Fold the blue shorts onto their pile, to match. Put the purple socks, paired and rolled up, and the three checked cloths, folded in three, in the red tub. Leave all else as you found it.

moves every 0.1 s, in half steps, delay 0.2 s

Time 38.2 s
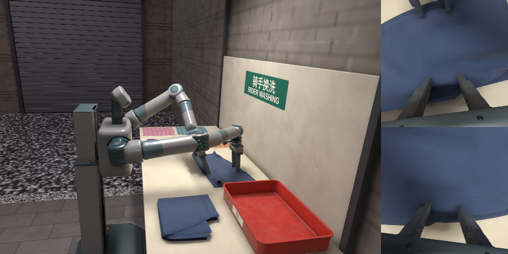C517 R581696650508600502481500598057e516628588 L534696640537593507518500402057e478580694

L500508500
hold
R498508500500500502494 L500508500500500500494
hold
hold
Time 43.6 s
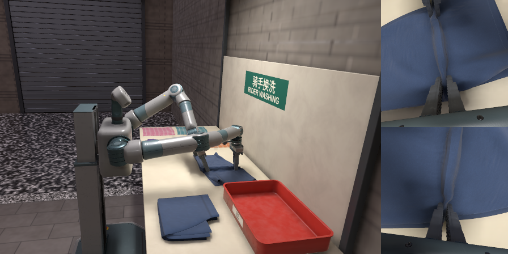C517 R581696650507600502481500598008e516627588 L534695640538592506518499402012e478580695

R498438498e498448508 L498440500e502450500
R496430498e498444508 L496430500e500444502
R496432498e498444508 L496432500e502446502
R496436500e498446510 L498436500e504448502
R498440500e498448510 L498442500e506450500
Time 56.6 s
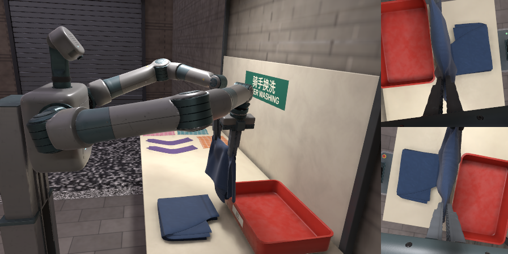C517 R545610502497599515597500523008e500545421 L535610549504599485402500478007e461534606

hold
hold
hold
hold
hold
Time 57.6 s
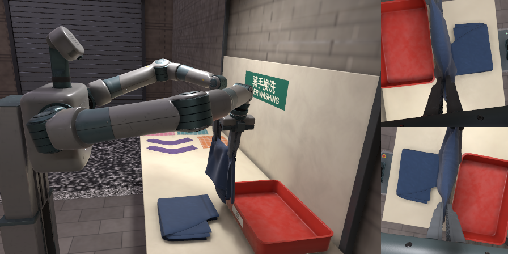C517 R546613502497599515597500523008e500546421 L535613549504599485402500478007e461536606

R498576496 L498576496
R492574496 L492576496
R484574496 L484574496
R474570494 L472572496e504534508
R462570492 L462570494e500530512
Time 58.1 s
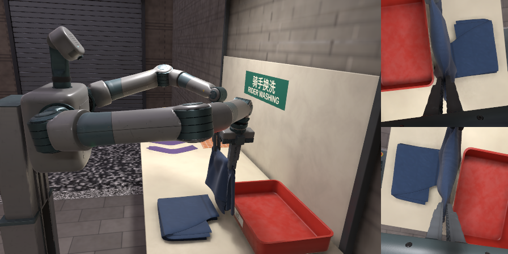C517 R546627502496599515597500523008e501554420 L535627548503599485402500478007e464544607

R454566490 L452568490e498528514
R446566489502500500500 L446566489e496528516
R444562489502500498500 L444560489e494522516
R444558489 L444558491500500498500
R440554489502500496500 L440554489500500496500
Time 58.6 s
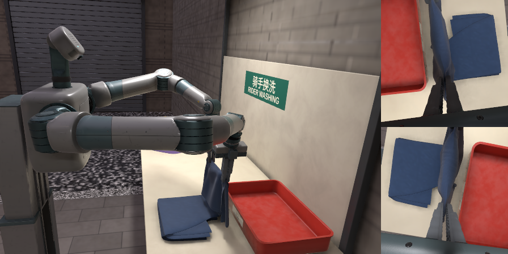C517 R537642500497599515597499523008e501561414 L526642546504599485402500478007e462549610

R438550489502500496500 L438552487500500494500
R436548487502500494500e494516472 L434548487502500494500
R434546487502500494500 L434546487502500494500
R434546485502500494500 L432546487502500494500
R434546487502500494500 L434546487500500492500
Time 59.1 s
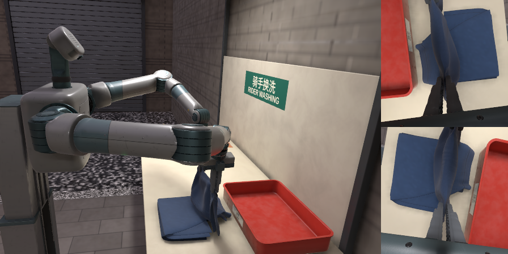C517 R527652498500599516597496523008e500564408 L516652544507599486403504478007e460550614

R434548489502500492500 L434546487500500492500
R434546489502500490500 L436546489502500490500e500516504
R434546489502502490500 L436546489502500490500e502520502
R436546487502502490500 L436548489502500490500e504524500
R436548487502500490500 L436548487502500490500
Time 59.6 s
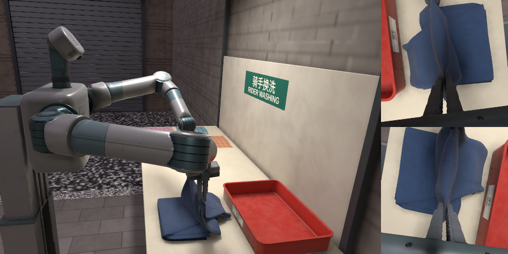C517 R513663495506598517597490523008e498569404 L502663542514598487403510478007e460553616

R438548487502500490500 L436548487502500490500
R438548489504500488500 L436546487502500488500
R438546489504500486500 L436546489502500486500
R436546489504500484500 L436546489504500484500
R438544491504500482500e494554498 L438546489504500484500e494584508
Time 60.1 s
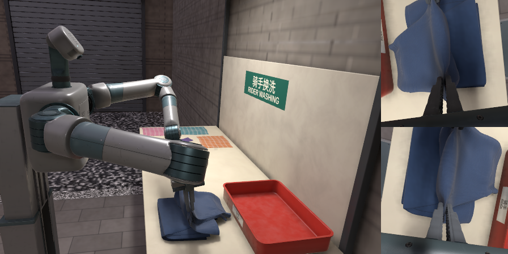C517 R503671493513597518596483522008e497576401 L491671540520597488404517478007e460561617

R444540491504500482500 L444542489504500484500e490596510
R450536492504500484500 L452536490502500484500
R462528494502500488500 L462528492502500488500
R472520496502500492500 L472518494502500490500
R482512496 L482510496
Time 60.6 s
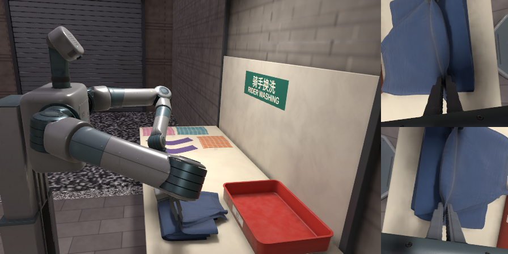C517 R492680491524595521593472522007e496587400 L481680538530595490406528478007e458578619

hold
hold
hold
hold
hold
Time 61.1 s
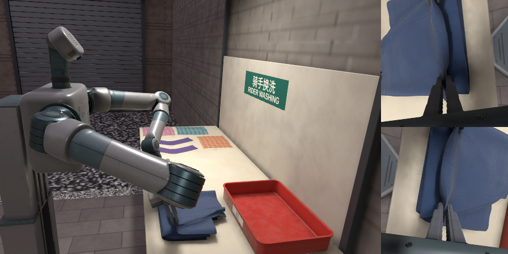C517 R489682490526594521593470522008e495589400 L478682537534594491407531478008e458581619

hold
L498502500
R498498500500500498500
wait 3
R494498500 L494500500
R490498498 L490500500
R484500498502500498500 L484500498500500498500
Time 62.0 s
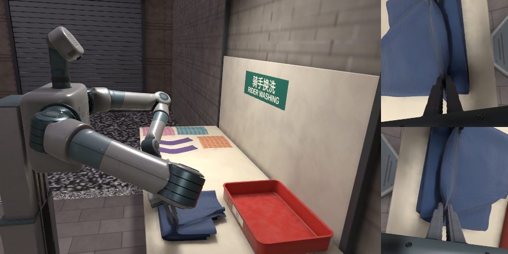C517 R489682490527594521592469522008e495590400 L478682537534594491407531479007e458581619

R480500498 L480500498
R478500498502500496500 L478502498502500496500
R476500498 L478502498
R478500498500500496500 L478502498
R480502498 L480500498500500498500
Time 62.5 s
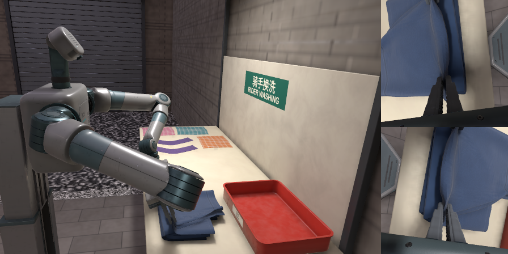C517 R486683490528594522592468522008e494592400 L475683537535593491408532479007e457584619

R484500498 L482500498500500498500
R486500498500502498500 Le492516506
L492498498
hold
hold
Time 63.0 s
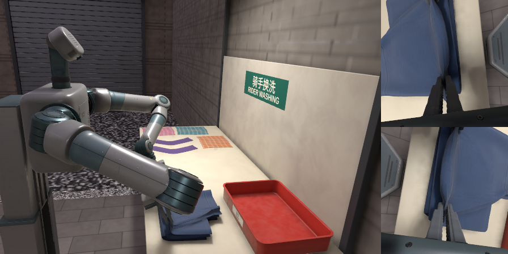C517 R483683490529593522592466522008e494594401 L472683537536593491408534479007e456587619

hold
hold
R498498500
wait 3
R492498498500498500512 L490498498500500498512
R484496498502498500525 L482496496500500498525
R476490496e500496502 L474490496
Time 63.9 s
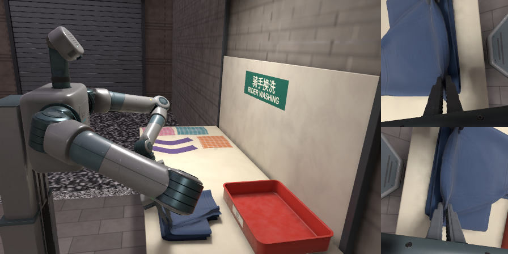C517 R483683490530593521592466521008e494594401 L472683536536593491408534479010e456587620

R472484494500500498503 L472484494500500498503
R470474494 L472474494
R472468494500500500500 L472468494
R476464494 L476462496
R480462494500500502500 L480462496500500502500
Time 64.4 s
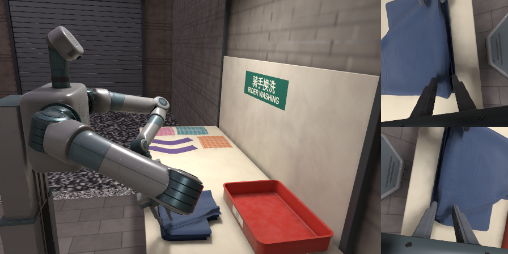C517 R478681489530593522591465522036e494594402 L467681535537592491409535479035e456588619

R482460496 L482460496
R484460498500500502503 L484460496500500504503e508468496
R484458498498500504500 L488462496500500504500e510464494
R488460498 L494472496
R492468498
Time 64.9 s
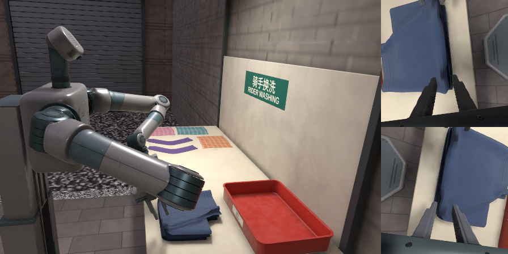C517 R475673488529593522592467522039e495590402 L464673535536593491408533479038e457584619

hold
hold
hold
hold
hold
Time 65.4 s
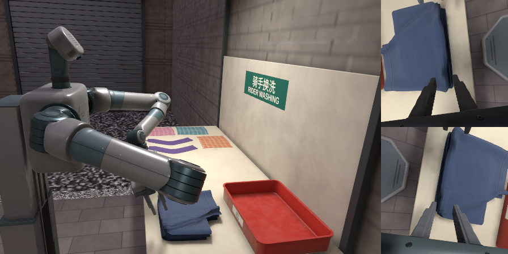C517 R474669488528594521592468522039e496587402 L463671534535593491408532479038e458582619

hold
B500501500
B500504500
B500509500
B501514500
R496498504500500500500 B501519500
B501524500
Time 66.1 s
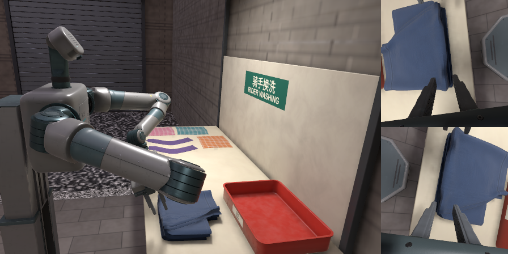C517 R473669490528594522592468522039e496587405 L463671537535593491408532479038e457582622

B501529500
B501533500
B501537500
B501542500
B501546500
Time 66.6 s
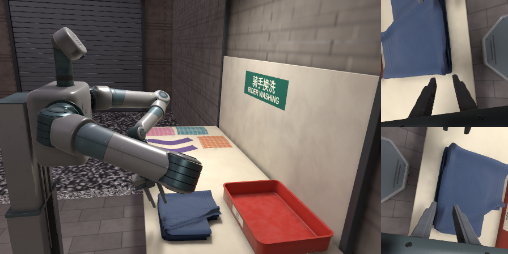C517 R471669504527594522592468522039e493587421 L461671551535593491408532479038e455582637

B502549501
B502553501
B502557500
B502560500
B502563500
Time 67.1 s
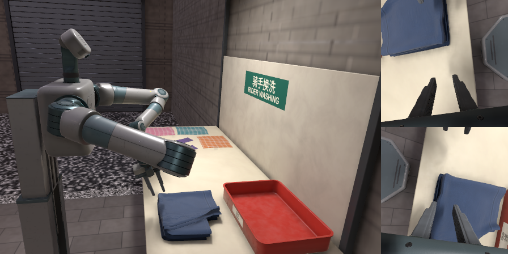C517 R467669533527594522592468522039e489587447 L456671580535593491408532479038e451582664

B502565501
B502568500
B502570501
B502572500
B503574500
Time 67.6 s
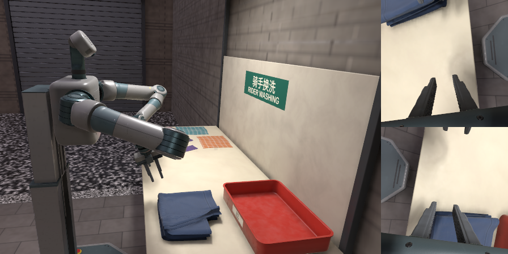C517 R461669568527594522592468522039e483587482 L451671614535593491408532478038e445582699

B503575500
B503576501
B502577501
B502577500
B502577500
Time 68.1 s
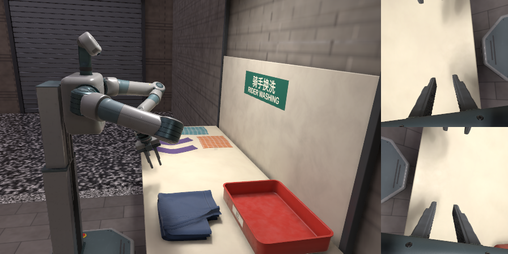C517 R455669604527594522592468522039e477587522 L445671650535593491408532478038e438582739

B503577501
B503577501
B503575500
B502574500
B502573500
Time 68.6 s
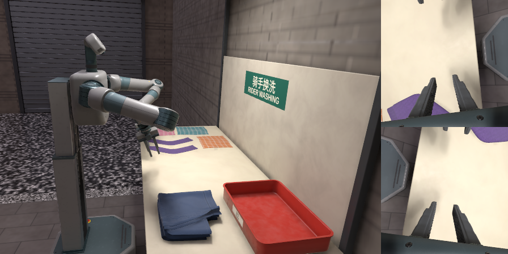C517 R449669644527594522592468522039e471587562 L438671691535593491408532478038e432582779

B502571501
B502569501
B502566500
B502564500
B502561500
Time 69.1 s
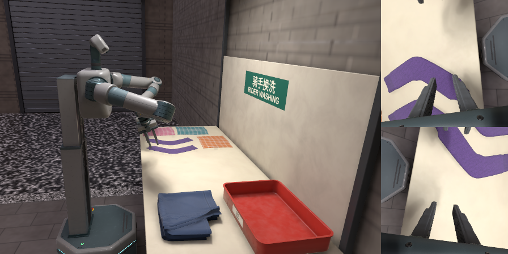C517 R442669685527594522592468522039e465587599 L431671732535593491408532478038e425582816

B502558500
B502554500
B502551501
L498498498 B502547501
B502543500
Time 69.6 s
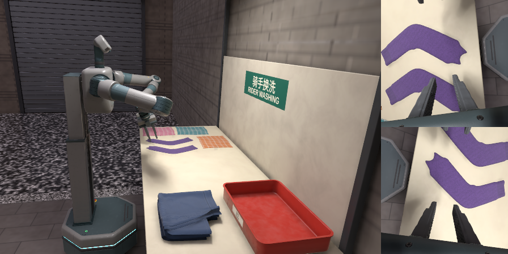C517 R437669715527594522592468523039e460587629 L426671762535593491408532478038e420582846

B501538500
B501534500
B501530500
B501526500
B500521500
